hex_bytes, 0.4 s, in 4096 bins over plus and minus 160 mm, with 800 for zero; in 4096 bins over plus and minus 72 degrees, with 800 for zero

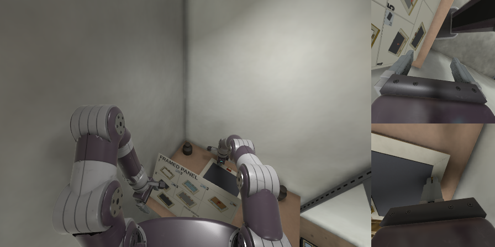R 238 876 519, 0 100 1, 23 -2 97, 2. L -162 711 231, 15 98 -10, -27 -6 -96, 94. Base. Camera 911, 0 68 73, 100 0 0

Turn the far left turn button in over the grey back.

7D67A68007FA80A2A9FF5800800800800800800000800800800
